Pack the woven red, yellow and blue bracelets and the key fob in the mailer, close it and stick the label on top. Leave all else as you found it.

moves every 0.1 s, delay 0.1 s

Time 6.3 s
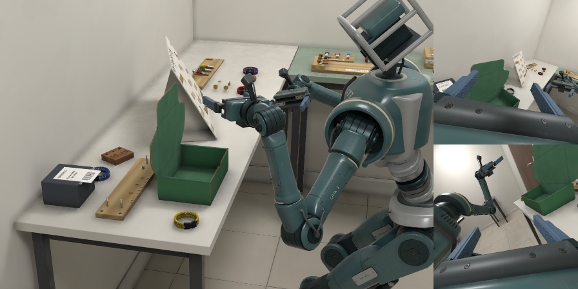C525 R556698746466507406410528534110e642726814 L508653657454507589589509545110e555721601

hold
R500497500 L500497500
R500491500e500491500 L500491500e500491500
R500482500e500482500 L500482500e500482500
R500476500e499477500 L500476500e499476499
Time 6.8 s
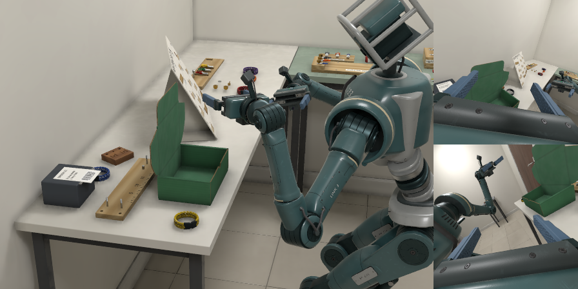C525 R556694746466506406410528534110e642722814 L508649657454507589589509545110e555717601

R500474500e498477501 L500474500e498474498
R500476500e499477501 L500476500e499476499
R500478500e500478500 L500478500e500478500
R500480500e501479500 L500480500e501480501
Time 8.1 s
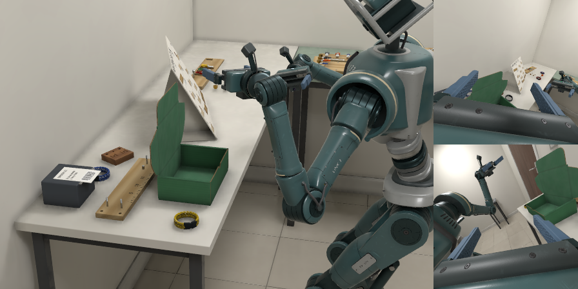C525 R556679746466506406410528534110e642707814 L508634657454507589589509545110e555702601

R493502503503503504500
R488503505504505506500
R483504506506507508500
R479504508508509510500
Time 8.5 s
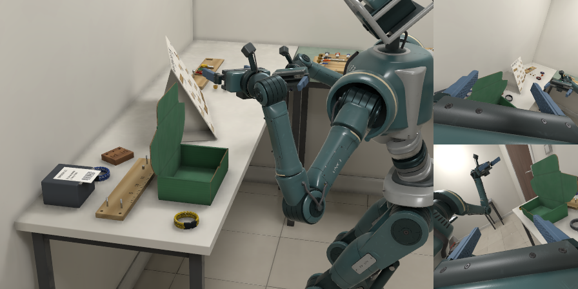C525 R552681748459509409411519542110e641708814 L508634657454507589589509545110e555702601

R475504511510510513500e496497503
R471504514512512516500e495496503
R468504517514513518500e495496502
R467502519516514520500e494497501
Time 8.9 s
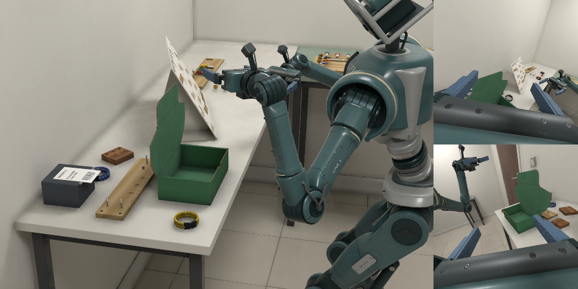C525 R540682753443512419418491557110e638706815 L508634657454507589589509545110e555702601

R465499522519515522500e493497502
R464495525522515524500e492496503
R464491528525516527500e491495502
R466487530527516528500e492495502
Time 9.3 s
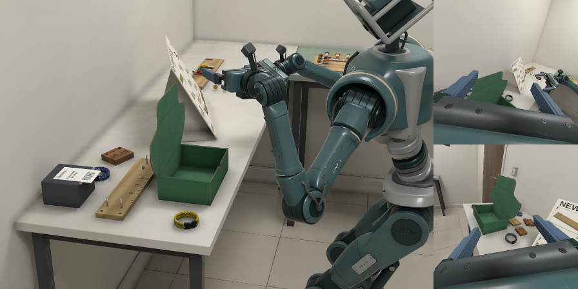C525 R525680763422511438443447562110e635705815 L508634657454507589589509545110e555702601

R468482530529516530500e491495502
R471476529533516532500e490494502
R475471527536517533500e489494502
R480467523537516533500e489493502
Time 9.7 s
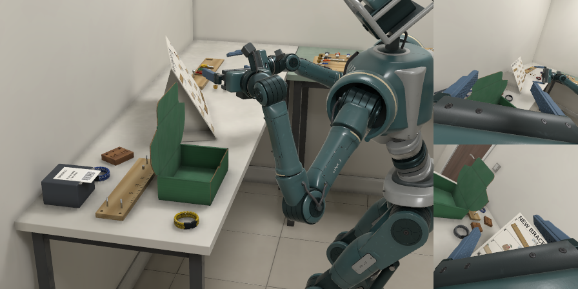C525 R513671776408495460490407535110e631702816 L508634657454507589589509545110e555702601

R485463518540516534500e488493501
R490459511543515536500
R496459503545515537500
R502461495545514536500
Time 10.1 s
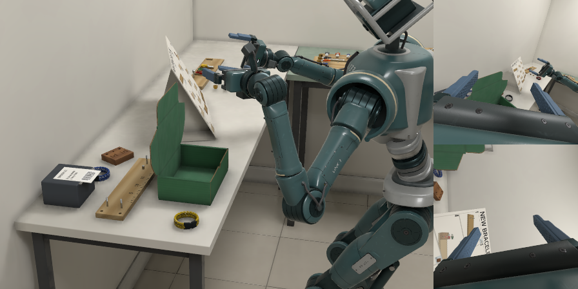C525 R508655780410468469540413473110e626699817 L508634657454507589589509545110e555702601

R507464485548513537500
R510470477548512538500
R513478470549511538500e488492500
R515488464549509538500e488493499
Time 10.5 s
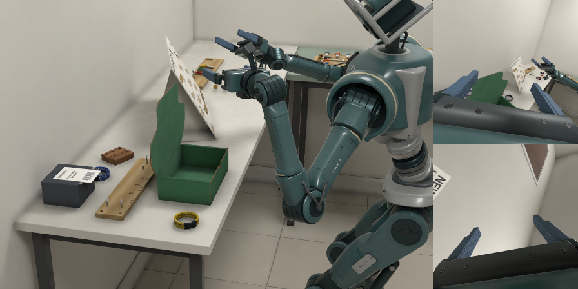C525 R512642771427449454561482423110e621695818 L508634657454507589589509545110e555702601

R517498460550508538500e489491500
R516510460549506537500e489489501
R515520461549504537500e489488501
R513530465549501537500e489487501
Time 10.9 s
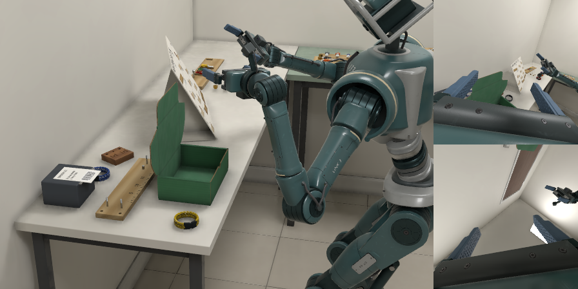C525 R519645755449459425540566436110e616690818 L508634657454507589589509545110e555702601

R511539471550499536500e489487501
R507546480549498535500
R504551488547495533500
R502553496546492531500
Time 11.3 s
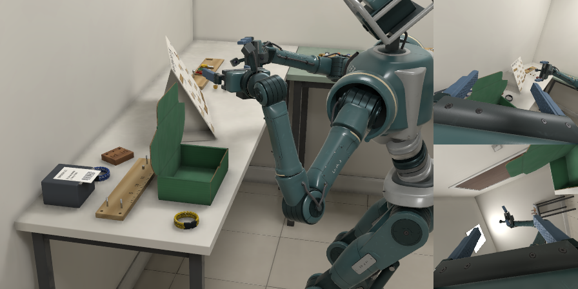C525 R523663746464498407495600500110e612685818 L508634657454507589589509545110e555702601

R500553505544491528500e492489499
R499551514542489526500e492492498
R498548521540487522500e493490499
R497544527538487519500e493488500
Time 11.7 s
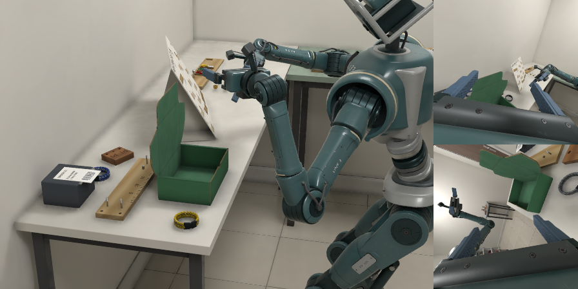C525 R522685751471542414455574551110e608681818 L508634657454507589589509545110e555702601

R497538530536486516500e494489500
R498533533533486513500e495490500
R498528534530487509500e495491499
R498522534527488507500e495491499
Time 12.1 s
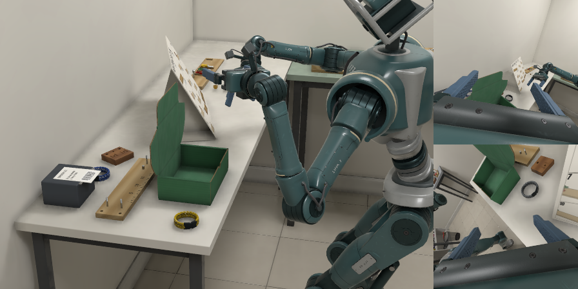C525 R521699764475573437432533566110e606677818 L508634657454507589589509545110e555702601

R499519533524489505500e495493499
R500514530521490504500e497494500
R500510527518492502500e498494500
R500507523515493501500e497495499
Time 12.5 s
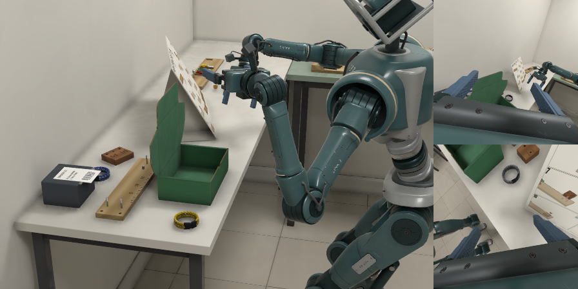C525 R521705777478588459422509561110e605674817 L508634657454507589589509545110e555702601

R500505519512494500500e498496499
R501503513509496500500e499496500
R501502508505498500500e499498500
hold
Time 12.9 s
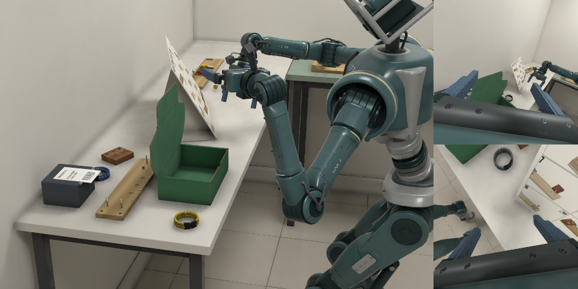C525 R521707783480593470418500557110e604672817 L508634657454507589589509545110e555702601

R500500501501500500500
hold
hold
R498500501500500500460 L500501502500500500484
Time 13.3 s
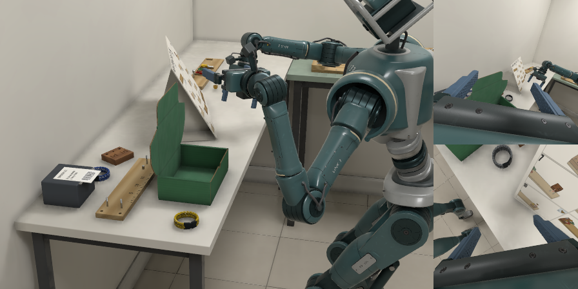C525 R521707783480593471418500557110e604672817 L508634657454507589589509545110e555702601

R491502504500500500460 L501509513497500498500
R483503508499500500460 L503519527494499496500
R479503510499500500460 L504526537491499494500
R480503510500500500466 L504529541490499494500
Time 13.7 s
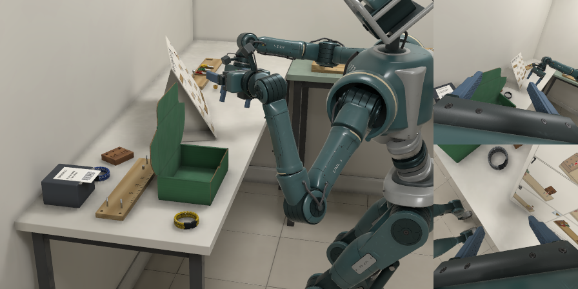C525 R516708786480593470418501557083e600672814 L509641666454516587589508545094e556702600

R488502506 L504531543490499493500
R496501503 L505531543490498493500
L505530544490498493500
R500500500 L505530544490499494500
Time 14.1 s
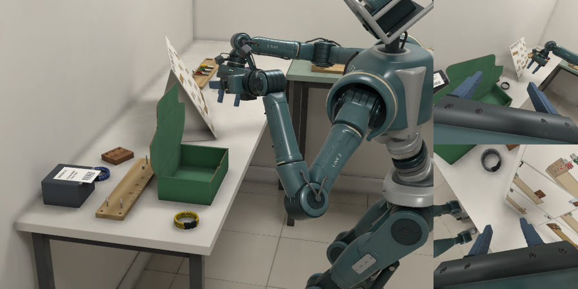C525 R512708788480593470418500557058e597671812 L511654685454533583588506546094e555694595

L504528540491499494500e483462492
L504526536492499494500e475476508
R500500500 L504526536492499494500e467495526
L504527539491499494500e462508541
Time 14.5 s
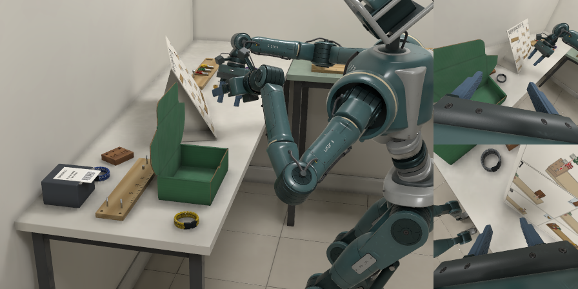C525 R512708788480593470418500557058e597671812 L513666700457547577588504547094e545685598

L505528541491499494500e464511548
L506530543490499493500e466508552
L506531543490499493500
L506531543490499493500
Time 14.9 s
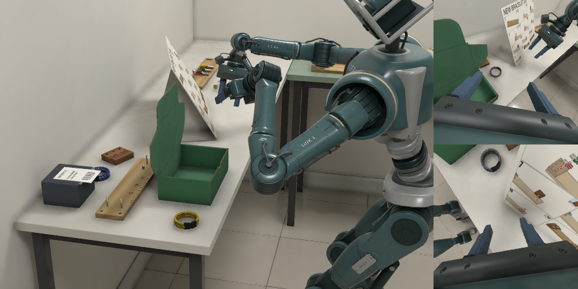C525 R512708788480593470418500557058e597671812 L515678718460561569588503548094e531688620

L506531542490499493500
L506531542489499493500
L506530542490499493500
L506529542490499494500
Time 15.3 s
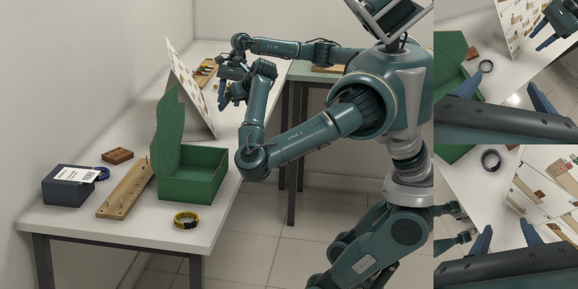C525 R512708788480593470418500557058e597671812 L517691736466574558587501549094e525691642

L506530542490499494500
L506530542490499493500
L506529540491499493500
L505524535492499494500
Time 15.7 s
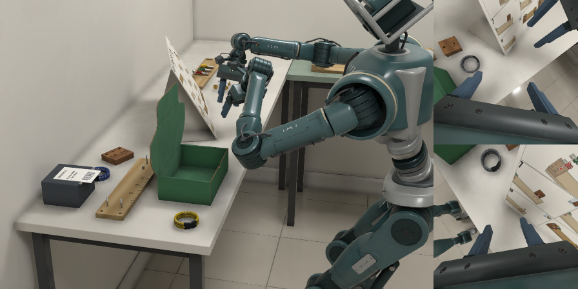C525 R512708788480593470418500557058e597671812 L520703754473585545586500550094e526692663

L504518526494499496500
L502509513
hold
hold
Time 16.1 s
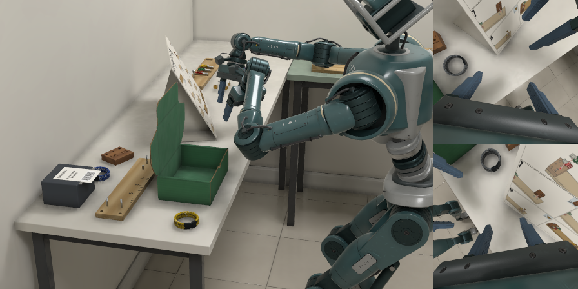C525 R512708788480593470418500557058e597671812 L521708760475588540586500551094e527691670

hold
hold
B502497499
B504493497
B507489494
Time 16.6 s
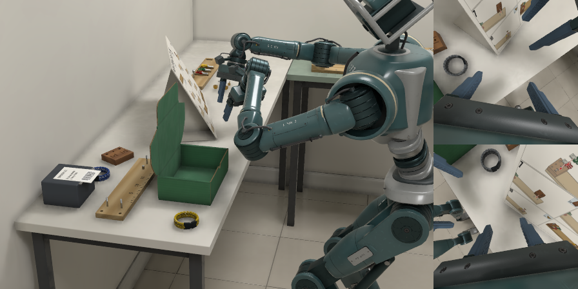C525 R512708789480593470418500557058e597671814 L521708761476588541586500551094e527691672

B509485492
B512482491
B514478490
B516475488
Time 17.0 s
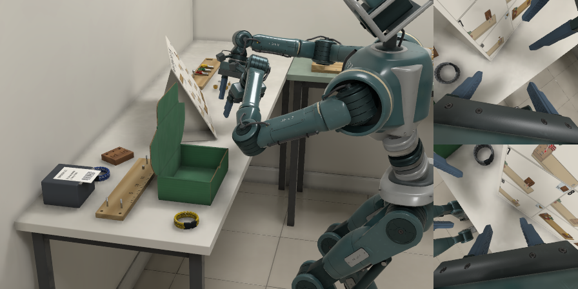C525 R514708799479593471419500559058e599671823 L522708771477588541587500549094e526691683

B517472487
B519469485
B520467484
B522465483
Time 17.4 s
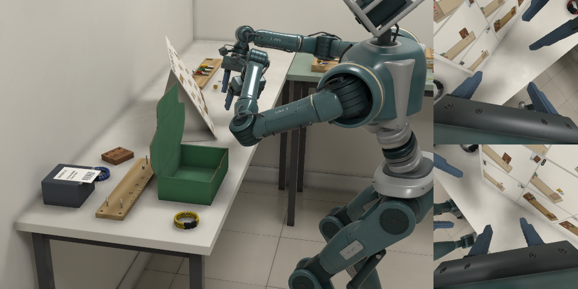C525 R517708818478593472421500562058e604671839 L523708790478588542589500546094e524691702

B523463483
B523461482
B524460481
B525460480
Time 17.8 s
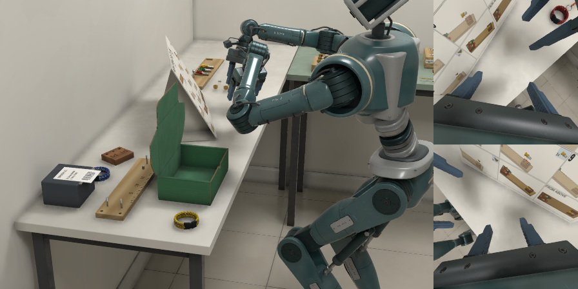C525 R522708842477593473425500566058e610671859 L527708814480588543591500541094e523691727

B525459480
B525459480
B524460481
B524461481
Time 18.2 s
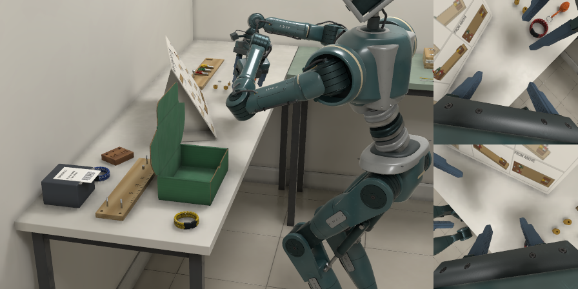C525 R529708869475593474429500570058e618671880 L532708840483588544593500535094e523691753

L500500500 B523462482
B523463482
B521465483
B520467484
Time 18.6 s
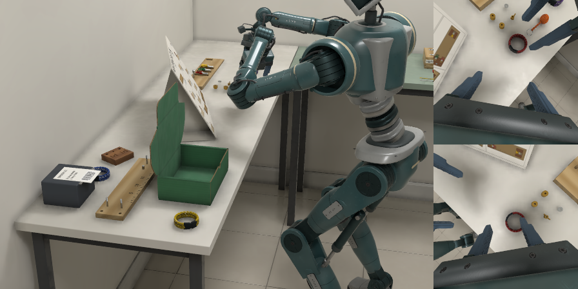C525 R537708892474593476433500574058e626671899 L539708863485588545595500530094e525691777

B518470486
B517473487
B515477489
B513480490
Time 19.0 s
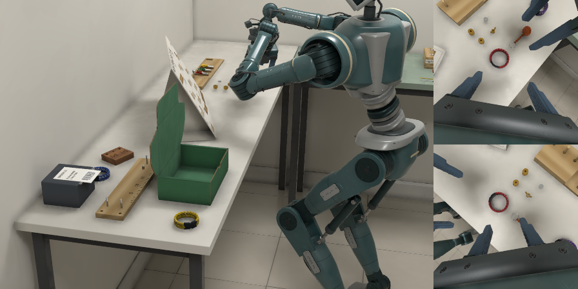C525 R544708910473593477436500576058e632671913 L544708881487588546596500527094e527691794

B511483492
B508486494
B506490496
B504494497
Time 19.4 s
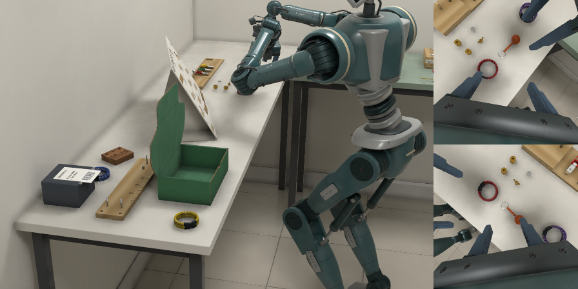C525 R548708920472593477437500578058e636671920 L548708891488588546597500525094e528691803

hold
hold
hold
hold
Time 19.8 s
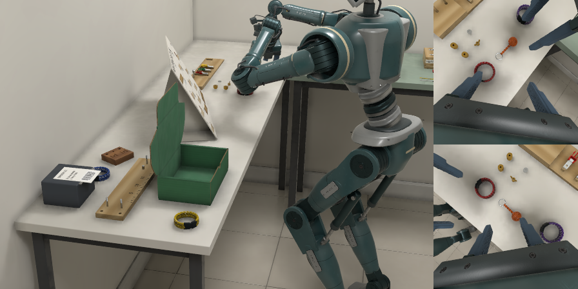C525 R548708921472593477438500578058e636671920 L548708893488588546597500524094e528691804

hold
R496510505 L490509498
R491520510 L478518496
R488529513 L469526495
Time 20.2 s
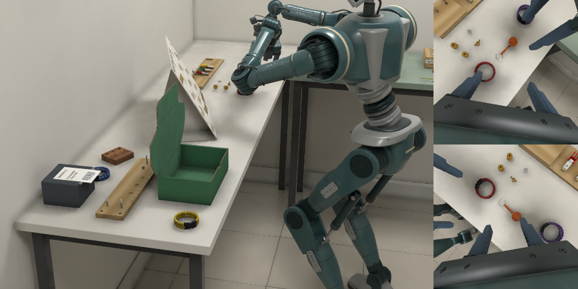C525 R547711923472593477437500578058e634672919 L546710892488588546597500524094e527693801

R488530512500501500500 L469528495
R491529508 L474529497500501500500
R494525503 L482529500
R496523499 L491527503
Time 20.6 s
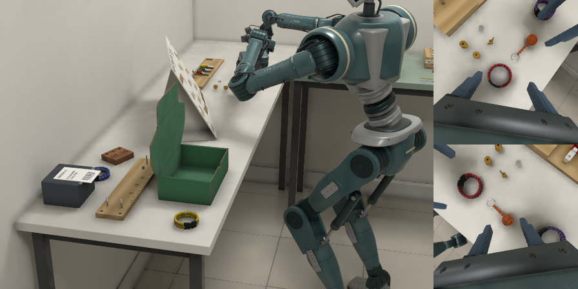C525 R543723927472593477438501578058e629676916 L534722891489588546597500523094e526696795

R497522498 L496525505
R497519498 L499522505
R498516498 L499519504
R499509499 L500511502
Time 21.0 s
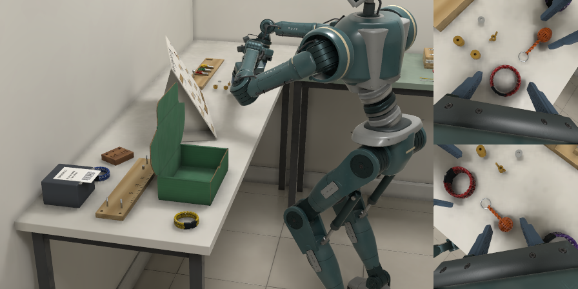C525 R541731926472593477438501579058e628679914 L532732893489588546597500523094e528699795

hold
hold
R500500500500500500467 L500500500500500500465
hold
